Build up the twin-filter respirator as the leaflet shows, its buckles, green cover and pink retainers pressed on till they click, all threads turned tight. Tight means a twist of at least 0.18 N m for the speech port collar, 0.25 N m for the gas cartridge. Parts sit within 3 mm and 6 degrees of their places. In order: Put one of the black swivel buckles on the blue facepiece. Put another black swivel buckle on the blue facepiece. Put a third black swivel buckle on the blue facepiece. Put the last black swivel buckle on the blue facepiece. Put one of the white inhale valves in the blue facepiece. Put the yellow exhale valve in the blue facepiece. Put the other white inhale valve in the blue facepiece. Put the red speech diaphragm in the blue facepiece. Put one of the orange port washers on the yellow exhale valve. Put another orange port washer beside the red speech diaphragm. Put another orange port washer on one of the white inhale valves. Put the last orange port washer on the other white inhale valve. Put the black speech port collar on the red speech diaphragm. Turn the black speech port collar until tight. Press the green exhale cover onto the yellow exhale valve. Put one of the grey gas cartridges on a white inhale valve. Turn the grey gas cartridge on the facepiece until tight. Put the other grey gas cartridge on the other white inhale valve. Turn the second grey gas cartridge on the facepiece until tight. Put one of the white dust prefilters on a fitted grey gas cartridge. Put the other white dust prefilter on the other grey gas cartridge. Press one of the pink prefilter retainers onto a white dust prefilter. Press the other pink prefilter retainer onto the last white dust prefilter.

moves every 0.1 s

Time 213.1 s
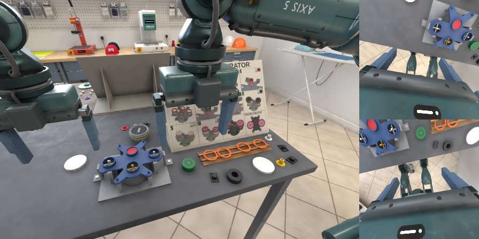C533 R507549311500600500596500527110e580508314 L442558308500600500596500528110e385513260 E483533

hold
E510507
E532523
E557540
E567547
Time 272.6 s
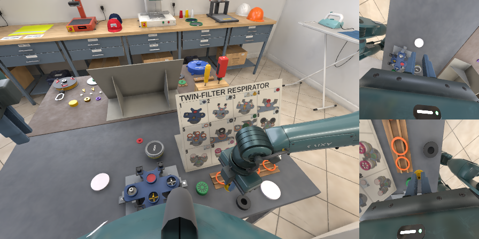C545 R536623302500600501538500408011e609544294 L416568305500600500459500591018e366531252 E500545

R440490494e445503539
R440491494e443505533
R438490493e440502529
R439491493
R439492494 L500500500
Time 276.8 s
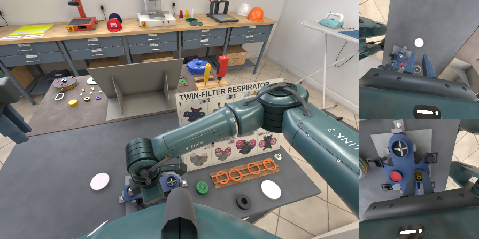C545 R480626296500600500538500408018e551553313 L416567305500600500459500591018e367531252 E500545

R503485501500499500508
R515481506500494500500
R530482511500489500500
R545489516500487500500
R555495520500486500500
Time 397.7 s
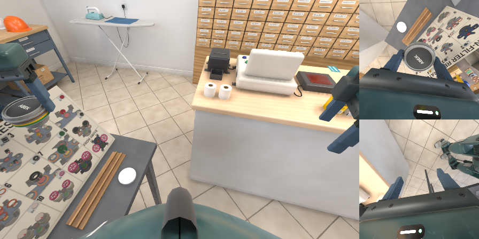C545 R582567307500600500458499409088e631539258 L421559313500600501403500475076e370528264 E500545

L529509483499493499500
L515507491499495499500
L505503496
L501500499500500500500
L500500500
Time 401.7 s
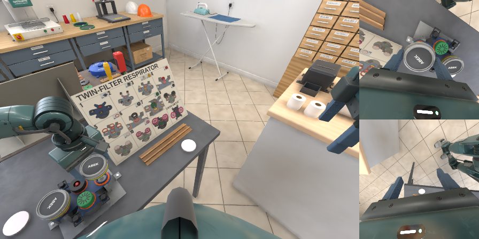C545 R582567307500600500458499409088e631539258 L435613310500600500448500414076e373541272 E500545

L500522500
L500517500
L500509500
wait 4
L500500500
hold
hold
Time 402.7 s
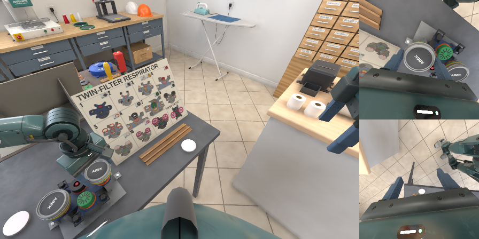C545 R582567307500600500458499409088e631539258 L436619310500600500450500413076e373544273 E500545

L498501500
L496501499
L497502499
L499503500
L500503500
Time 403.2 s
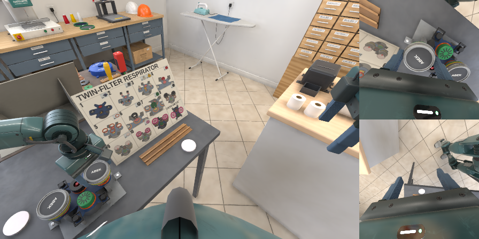C545 R582567307500600500458499409088e631539258 L434620310500600500450500413076e373544272 E500545

L500503500
L500502500
hold
hold
L500501500500523500500
L500501500500546500500e501496502
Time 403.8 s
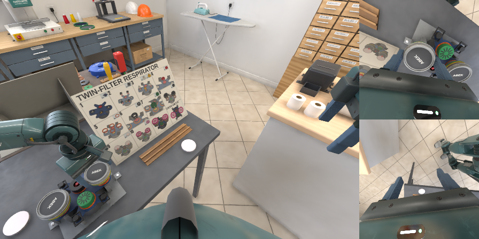C545 R582567307500600500458499409088e631539258 L434621310500600500441500420076e373545272 E500545

L500501500500557500500
L500501500500558500500
L500501500500558500500
L500501501500557500500e501497502
L500501501500558501500
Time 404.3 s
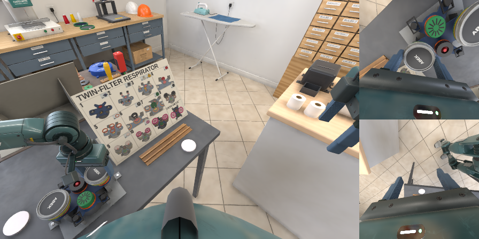C545 R582567307500600500458499409088e631539258 L435621310500600500401500510076e373543273 E500545

L500501501500558501500
L500501501500558501500e501495503
L500501501500558501500
L500501501500559501500
L500501501500557501500
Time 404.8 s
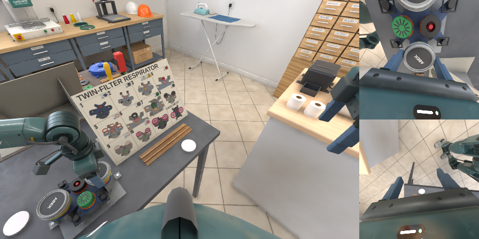C545 R582567308500600500458500409088e631539258 L435621310500600500459500591076e374542274 E500545

L500501501500558500500
L500501501500558500500e501497502
L500501501500558500500
L500501501500558500500
L500501501500557500500e501496503
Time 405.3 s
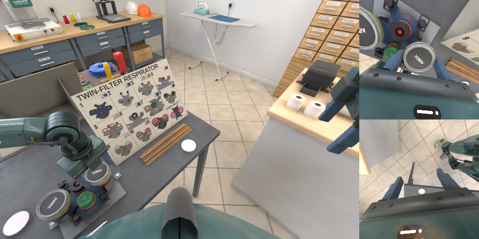C545 R582568307500600500458500409088e631539258 L435622310500600500559500581076e374541274 E500545

L500501501500559500500
L500501501500558500500
L500501501500557501500
Re500501500 L500501500500558501500e502496503
L500501500500559500500
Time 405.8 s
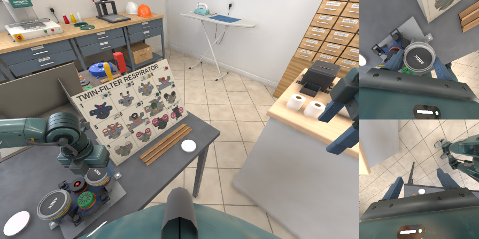C545 R582568307500600500458500409088e631539258 L435622310500600500599500489076e374539275 E500545

L500501500500558500500
L500501500500554501500
L500501500500535501500e502496503
hold
hold
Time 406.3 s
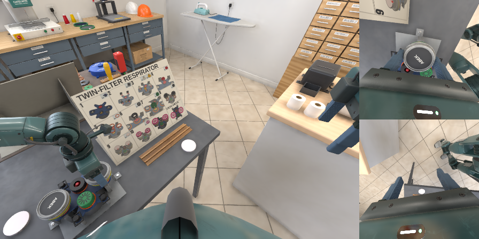C545 R582568307500600500458499409088e631540258 L434622310501600500567499425076e375537275 E500545

hold
L500501500500500500512
hold
hold
hold
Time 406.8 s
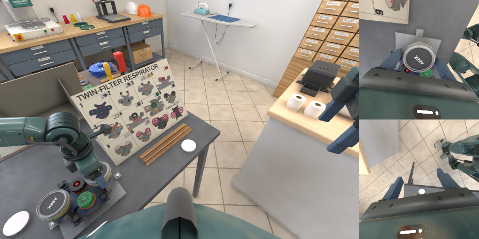C545 R582568307500600500458499409088e631539258 L435622310501600500566499425088e375538275 E500545

L500500500500496501500
L500500500500475500500
L500500500501452500500
L500500500501440500500
L500500500500439500500e499500499
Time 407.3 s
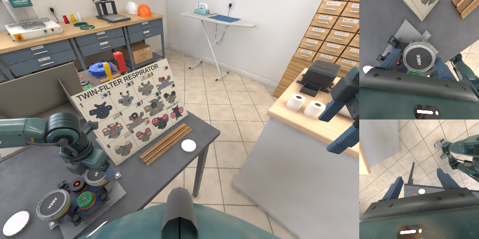C545 R582568307500600500458500409088e631539258 L435622310500600500599500484088e374539275 E500545

L500500501500439499500
L500500501501438500500
L500500500500438500500
L500500500500438500500
L500500500500438500500e498501499
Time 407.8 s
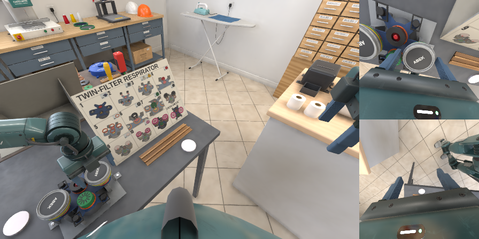C545 R582568307500600500458499409088e631539258 L435622310500600500558500582088e374541274 E500545

L500500500501438500500
L500499500501439500500
L500500499501439499500e499501498
L500500500501438499500
L500500500500438500500
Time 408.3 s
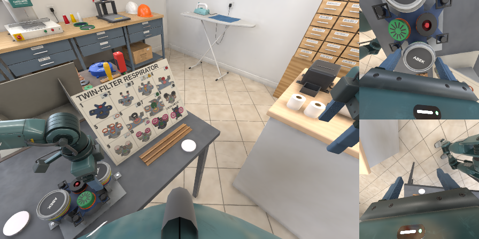C545 R582568307500600500458500409088e631539258 L435622310500600500452500588088e374542274 E500545

L500500500500438500500
L500500500500439500500
L500500500500438500500e500502500
L500500500500438500500
L500500500501439500500
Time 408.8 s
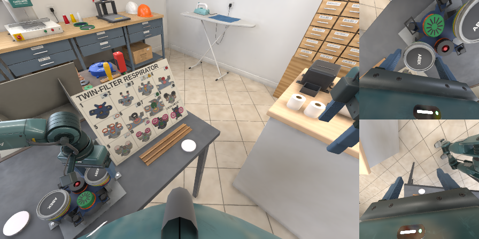C545 R582568307500600500458499409088e631539258 L435622310500600500400500495088e374544273 E500545

L500500500501438500500e498501498
L500500500501439500500
L500500500500439500500
L500500499500438499500
L500500500501438499500e499500498
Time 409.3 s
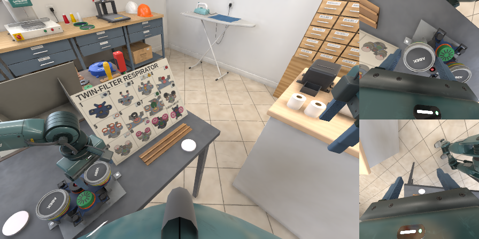C545 R582567307500600500458499409088e631539258 L434621310500600500461500408088e373545272 E500545

L500500500500438500500
L500499501500442500486
L500500500500464500500
L500500500500486500500
L500500500
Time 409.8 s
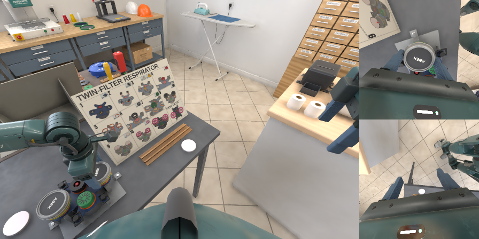C545 R582568307500600500458499409088e631539258 L435622310500600500527500404076e373546272 E500545

L500500500500500500497
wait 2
L500501500500525500500
L500501500500550500500
L500501500500561500500e501496502
L500501500500562500500
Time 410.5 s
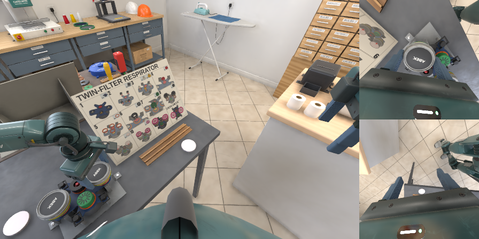C545 R582568307500600500458500409088e631539258 L434622310500600500470500405076e373545272 E500545

L500501500500562501500
L500501500500561501500e501495503
L500501500499561501500
L500501500499561501500
L500501500499562500500
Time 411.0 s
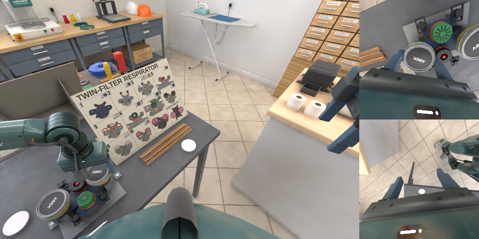C545 R582567307500600500458499409088e631539258 L435622310500600500401500485076e373543273 E500545

L500501500500562500500
L500501500500561501500e500495502
L500501500500562501500
L499501500500561501500
L499501501500562501500
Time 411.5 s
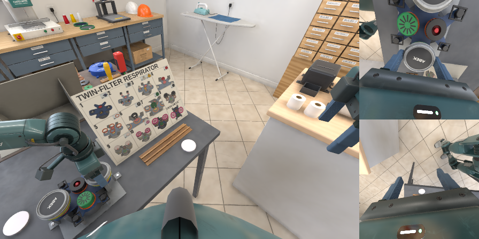C545 R582567307500600500458500409088e631539258 L435622310500600500443500582076e374542274 E500545

L500501501500562501500e501496503
L500501501500562501500
L500501500500563500500
L500501500500562500500e500496502
L500501500500561500500
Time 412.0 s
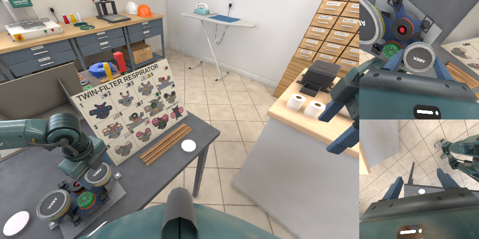C545 R582568307500600500458499409088e631540258 L434623310500600500550500587076e374541274 E500545

L500501500500561500500
L500501500500562500500
Re500501500 L500501500500562500500e502495503
L500500500500500500500
hold
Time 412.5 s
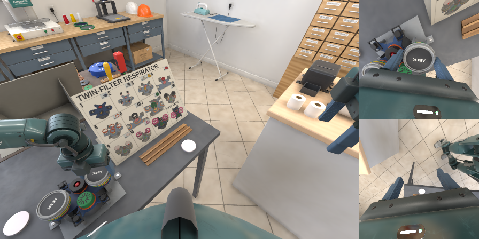C545 R582568307500600500458499409088e631540258 L434623310500600500597500525077e374539275 E500545

L500500499500484500496
L500500499500500500500
hold
hold
L500500500500505500500
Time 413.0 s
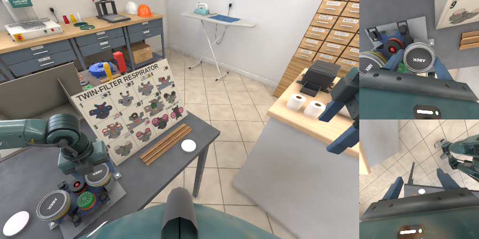C545 R582568307500600500458499409088e631540258 L434623310500600500593500537077e374540274 E500545

L500500500500512500500
L500500500500512500500
hold
L500500500500502500500
hold
hold
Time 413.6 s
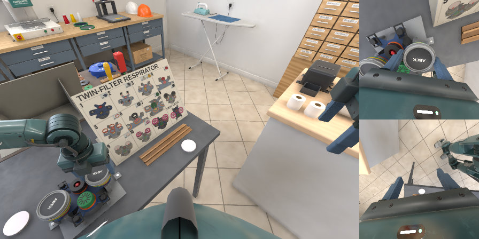C545 R582568307500600500458499409088e631540258 L434623310500600500597500525077e374540275 E500545

L500500500500502500500
L500500500500505500500
L500500500500505500500
hold
hold
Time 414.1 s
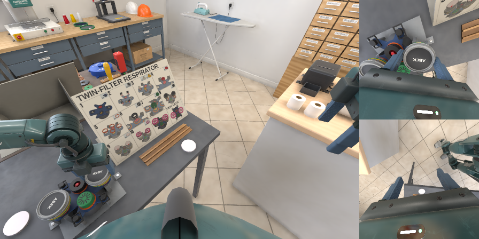C545 R582568307500600500458499409088e631540258 L434623310500600500598500521077e374540275 E500545

L500500500500502500511
hold
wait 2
L500500500500500500500
hold
hold
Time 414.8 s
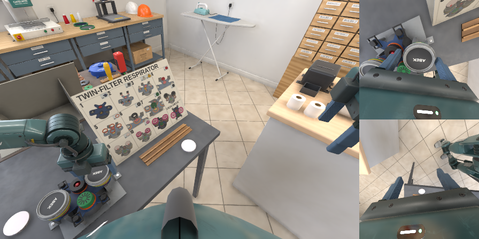C545 R582568307500600500458499409088e631540258 L434623310500600500598500519088e374540275 E500545

L500487500
L497475498500499500500
L484471492500494500500
L469475485499489500494
L456485479499487500500
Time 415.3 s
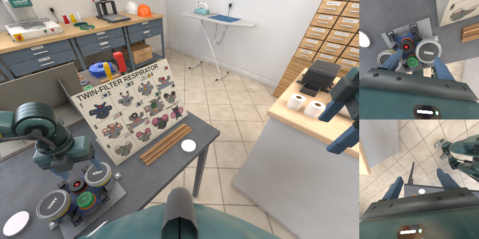C545 R582568307499600500458499409088e631540258 L426611306500600500595499530082e369538264 E500545

L448496475499486500500
L446502473500486501500
L445502473500485501500
L445502474499486501500e503515438
L445504474499485500500
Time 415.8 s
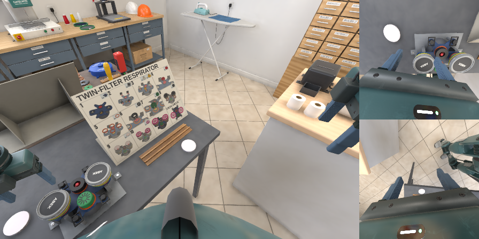C545 R582568307499600500458499409088e631540258 L397612292500600500585500553082e365544229 E500545

L446507474500486500500
L448513474500487501500
L457525479500488501500e509505474
L469537485499490500500
L482538493500493500500
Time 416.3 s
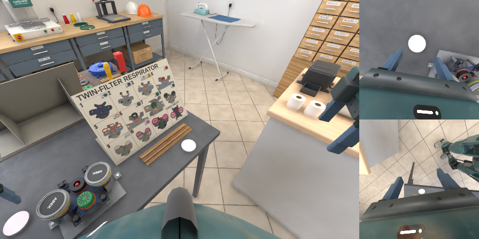C545 R582567307500600500458499409088e631540258 L375624282501600499571500570082e369547211 E500545

L492532497
L498522499500499501500
L500514500
L500507501
hold
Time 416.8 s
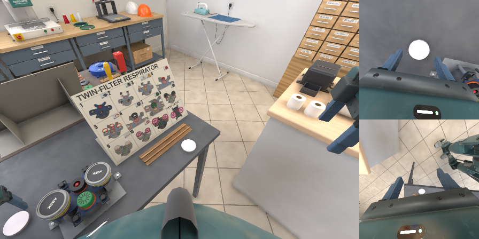C545 R582567307500600500458500409088e631540258 L374633281500600499570501571082e368546214 E500545

hold
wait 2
L500509499
L501518499
L501521499e495492516
L500518500e495490517
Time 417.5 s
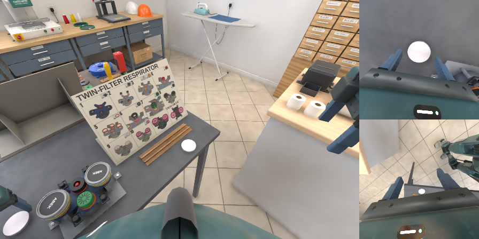C545 R582567307500600500458500409088e631540258 L375638281500600499570501571082e367545218 E500545

L500514500e496492515
L500510501e497495510
L500506500
L500502500
hold
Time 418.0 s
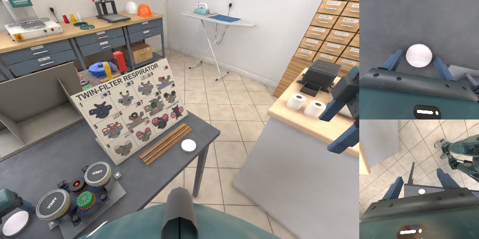C545 R582567307500600500458499409088e631540258 L375643281500600499570500571082e366542223 E500545

L500500500500500500480
hold
hold
hold
L500500500500500500496
hold
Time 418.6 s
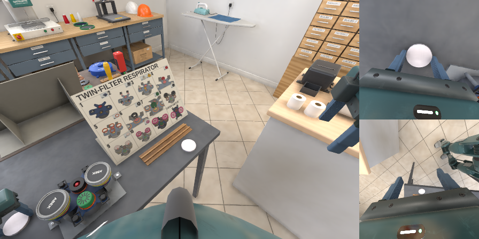C545 R582567307500600500458499409088e631540258 L375643281500600499570500571063e366542223 E500545

hold
L500492500
L500483500
L502472500
L505463500
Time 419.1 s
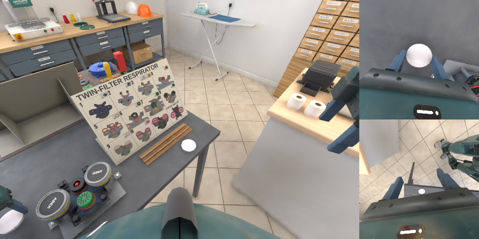C545 R582567307500600500458499409088e631540258 L375634281500600500570500571063e367542218 E500545

L513456502e506502480
L522454504
L533460506
L542466507
L547472508
